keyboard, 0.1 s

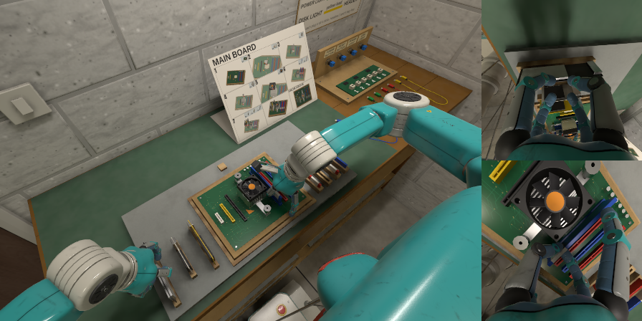R 85 585 346, -27 95 15, 78 12 62, 0, tips 0 -6 122, 75 0 122, 0 6 121, -75 0 122. L -199 558 138, 9 96 27, -98 4 17, 29, tips 0 21 123, 21 0 123, 0 -21 123, -21 0 123. Base. Camera 1521, -1 79 61, 100 2 0

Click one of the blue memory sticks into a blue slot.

R> f1 k2 l1
